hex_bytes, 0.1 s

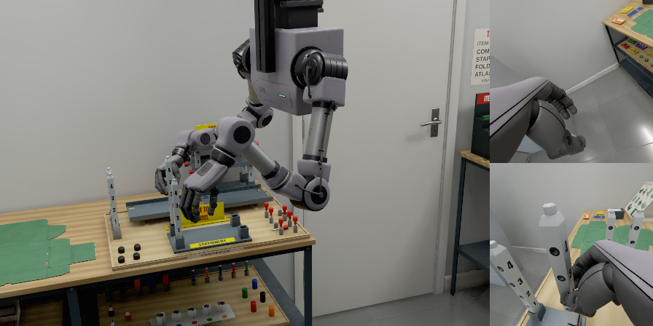R -293 704 1887, 17 76 -63, -97 0 -26, 14, tips 15 30 124, 21 59 126, 5 59 125, -12 43 56, -28 40 51. L -132 553 1315, 0 100 0, 88 0 47, 38, tips 15 -21 124, 23 -73 125, 5 -73 125, -13 -74 122, -34 -74 109. Base. Camera 1738, -1 31 95, 100 4 0

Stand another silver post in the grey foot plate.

7EB8048147FE80681EFF38008008008008008008008008008008008008008008008008008008008008009B7800800800800800800800800800800800800800800800800800800
